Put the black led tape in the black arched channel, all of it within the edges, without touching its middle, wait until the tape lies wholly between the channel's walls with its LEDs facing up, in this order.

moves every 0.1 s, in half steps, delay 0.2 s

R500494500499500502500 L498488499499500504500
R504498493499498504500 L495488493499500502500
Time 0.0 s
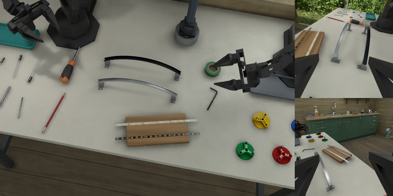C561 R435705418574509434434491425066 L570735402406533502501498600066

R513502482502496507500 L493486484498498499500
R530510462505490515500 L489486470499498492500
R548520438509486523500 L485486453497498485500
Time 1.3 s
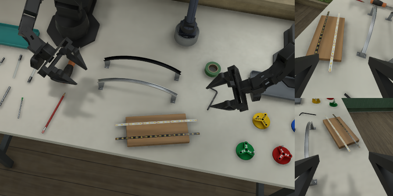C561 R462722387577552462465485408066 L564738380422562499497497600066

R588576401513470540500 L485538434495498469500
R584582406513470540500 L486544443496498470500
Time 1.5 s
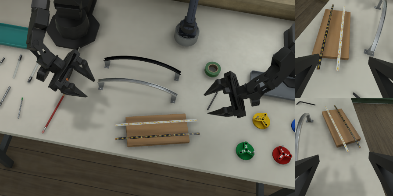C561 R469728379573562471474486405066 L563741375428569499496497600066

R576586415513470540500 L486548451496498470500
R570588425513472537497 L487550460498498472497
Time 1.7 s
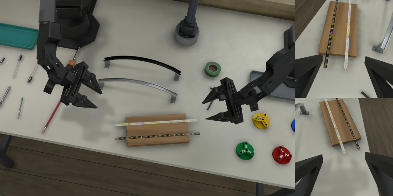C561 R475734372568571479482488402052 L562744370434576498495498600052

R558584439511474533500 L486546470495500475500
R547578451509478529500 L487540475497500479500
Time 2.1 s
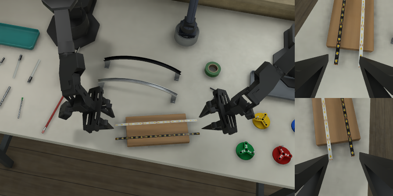C561 R486749360554584495499495400041 L561754363448585497493499600041

R516526482 L489506491
hold
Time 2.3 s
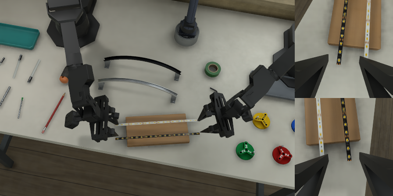C561 R489755357548588500504498400041 L561757362453588497493500600041

R507496492499498502500
R505488494
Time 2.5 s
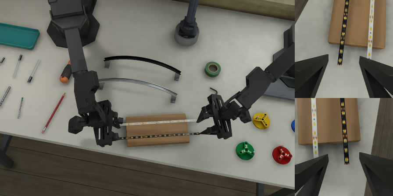C561 R490759356544590503507499400041 L561759362456590497493500600041

hold
R505486494497500500479 L491486495497500503479
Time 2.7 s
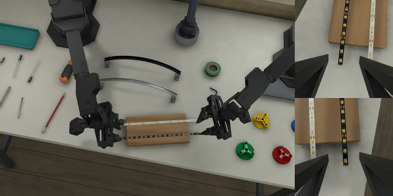C561 R490760356543590503508500400041 L561760361457590497493500600041

R502490494497498497500 L492492493497502503500
R499494492500498494500 L491498492497504500500
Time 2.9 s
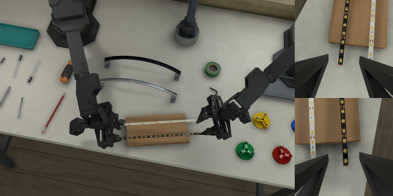C561 R490760356543590504508500400041 L560760361457590497493500600041

R496500489501498493500 L489506488497506500500
R494506489503500490495 L490514487496508499495
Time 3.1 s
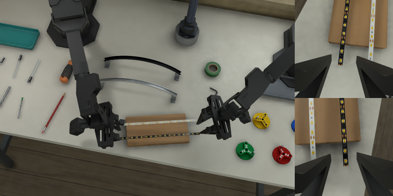C561 R490760356543590504508500400029 L560760361457590497493500600029

R494506489503500490500 L490516487496508499500
R496504489501500490500 L492514488496506499500
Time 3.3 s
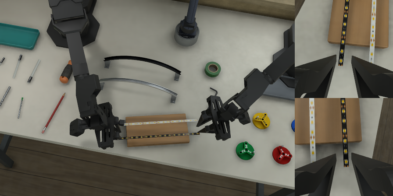C561 R490761356544590505509501400020 L560761361457590497494500600020

R498498490501500493500 L492506488497504500500
hold
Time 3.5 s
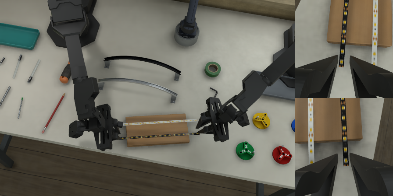C561 R489763355546589507509503400016 L560764361458591498497501600015

hold
L492488491
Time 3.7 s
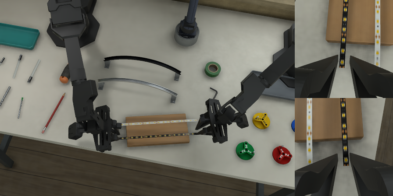C561 R489764355548588508509504400016 L560766361459591499498501600015

R501486493497500497494
L494488492
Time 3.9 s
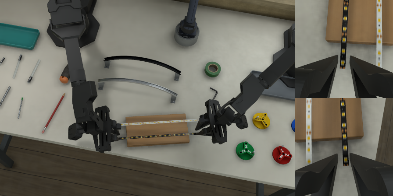C561 R489765355548587508509504401016 L560766360460591499499501600015

L495490493
R501488493 L497494495
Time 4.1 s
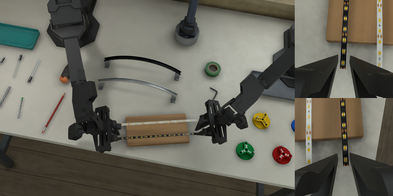C561 R489765355548587508509504401013 L560766360460591499499501600015

R501488493496500499506 L500500494
R501490493 L501504496500498503500
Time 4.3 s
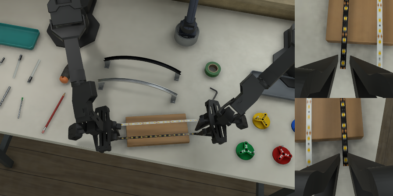C561 R489765355548587508509504401010 L560766360460591499499501600015

R501496493 L503508497
R501500493497500497500 L503508497
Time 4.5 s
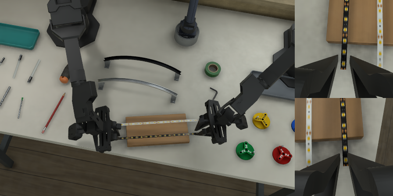C561 R489765355548587508509504401012 L559766360459591498499501600015

R500508494 L501506496
R500508497 L500506497
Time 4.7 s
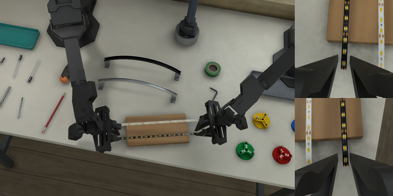C561 R489765355548587508509504401016 L560767360459591499499501600015

R498508496
R498504499498502499500 L500502497
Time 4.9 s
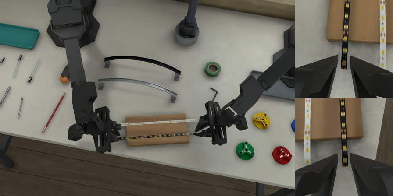C561 R489766355548587508510504401016 L560768360459591499498501600015

hold
hold
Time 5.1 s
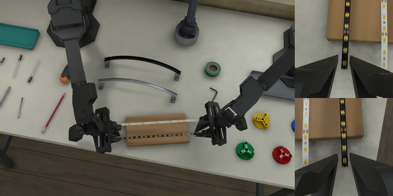C561 R489767355548587508510504401016 L560769360459591499498501600015

hold
R498494496498502499494 L500496497500500500494
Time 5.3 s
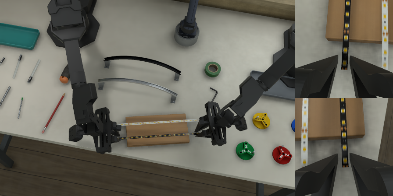C561 R489767355548587508510504401016 L560769360459591499498501600015

hold
hold
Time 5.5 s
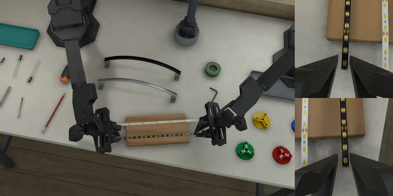C561 R489768355548587508510504401016 L560769360459591499498501600015

hold
hold
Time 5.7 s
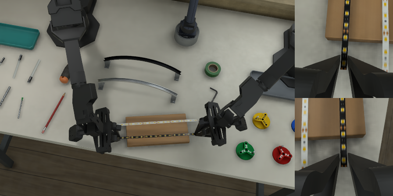C561 R489768355548587508510504401010 L560770360459591499498500600009

hold
R507460492493500496500 L487468494496500505500
R515430489490500497500 L478444492495500506500
R518404492487500497500 L472410492493500508500
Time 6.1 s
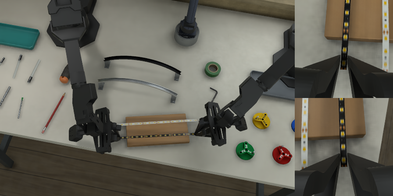C561 R489768355549587508509504401010 L560770360459591499499500600009

R518380494 L471382496491500511500
R512358505487500497500 L476356503491502511500
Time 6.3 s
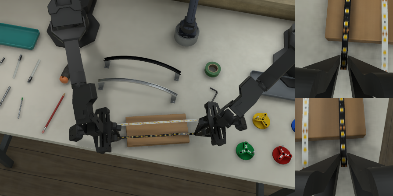C561 R489767355549587509509505401010 L559768360460592499498500600009

R504350520489502498500 L480338511
R496346541490504497500 L482334527491506513500
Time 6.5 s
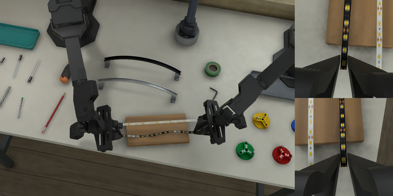C561 R491762356549587508509504400010 L558764360460592500498499600009

R491350563490504497500 L482338542492508512500
R487366589493506496500 L482356567494510510500
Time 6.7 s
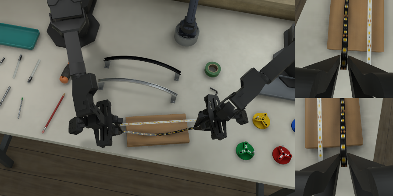C561 R490754357549587508508504400010 L557756362460592500499500600009

R485386606493510496500 L482374585495510509500
R485408622493512496500 L479394598494512510500
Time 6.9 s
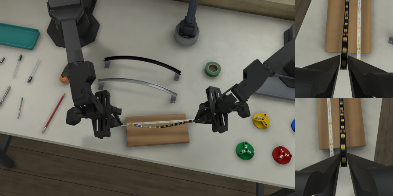C561 R490746362549587507507504400010 L557748365459591500501500600009

R484426632491514495500 L477412607495514512500
R483442636491514495500 L477430610495514512500
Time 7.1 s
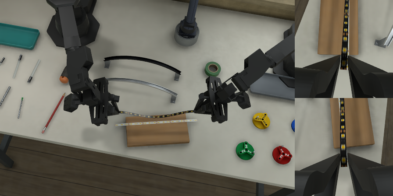C561 R488740371549587506504505400010 L555741371459591502503500600009

R482454640494514495500 L477442612497514510500
R481466642494514495500 L476450614495514512500
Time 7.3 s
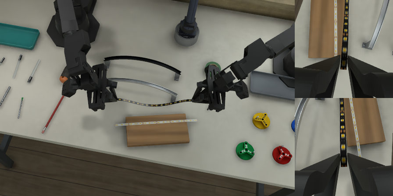C561 R486737381550587504500505400010 L554738380458591503507500600009

R481476642494514495500 L475454615495514512500
R481482642494514495500 L476460614495514512500
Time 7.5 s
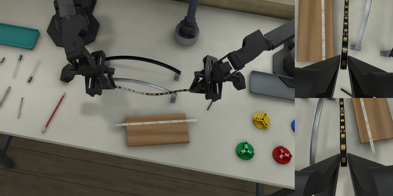C561 R485735392551586503497505400010 L552736388458590505510500599009

R481488639495514496500 L477464610498514511500
R484496632495514496500 L478470602498514511500
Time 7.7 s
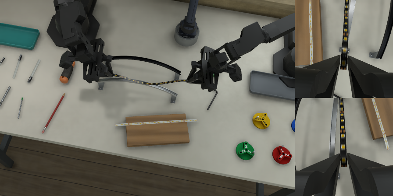C561 R483735403551586501493505400010 L550736397457590506514500599009

R484502620495514496500 L479476595499512510500
R487506605 L481492584499510507500
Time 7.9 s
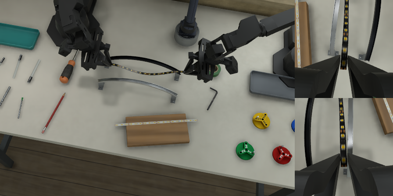C561 R481735413552586499489506401010 L548736405457590508518500598009

R488508587497508497500 L486508572499508504500
R494506566497506497500 L488512553500506503500
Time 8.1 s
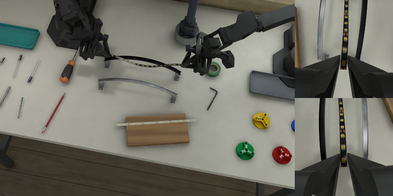C561 R480736423552585497485506401010 L546737412456590510521499598009

R496504544496506499500 L491510538
R499500526 L495506522
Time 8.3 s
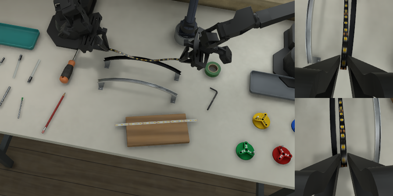C561 R479737430552585497484506402010 L545738418456589511523500597009

L495502512500502500500
hold
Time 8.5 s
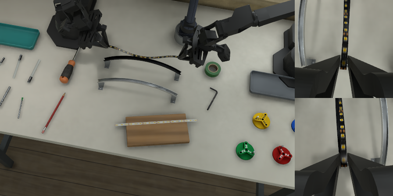C561 R478738433552585496482506402010 L545739421456589511524500597009

hold
R500494500
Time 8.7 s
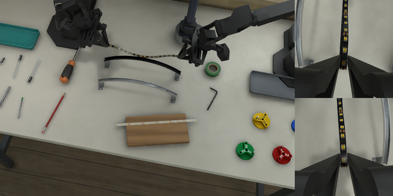C561 R478738434552585495482506402010 L545740421456589512524499597009

R500498500 L497494500
R500508497498498499500 L500502497497500503500
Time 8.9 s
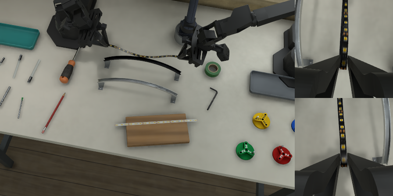C561 R478738434552585495482506402010 L545740421457589512524499597009

R498520496 L500512494
R497532497500498500500 L500526494
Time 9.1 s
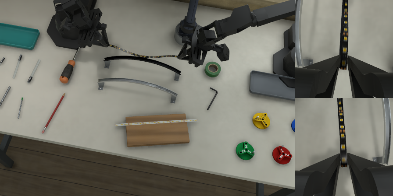C561 R478738434552585496482506402010 L545740421457589512524499597009

R494544498501500498500 L501536493
R492550501 L502544494500500503500
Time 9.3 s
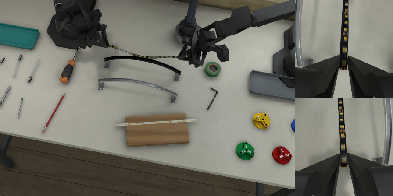C561 R478740434552585496483505402010 L545741421456589511524500597009

R492552501501502496500 L505548494500500506500
R494552500500502494500 L505548497
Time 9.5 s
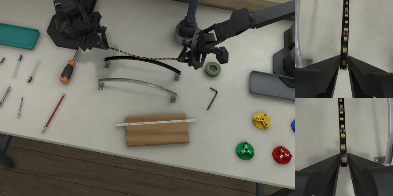C561 R478743434552585496484505401010 L545745421456589511525500597009

R496550499500502494500 L505546497500498506500
R498546499500502494500 L503540497500498506500
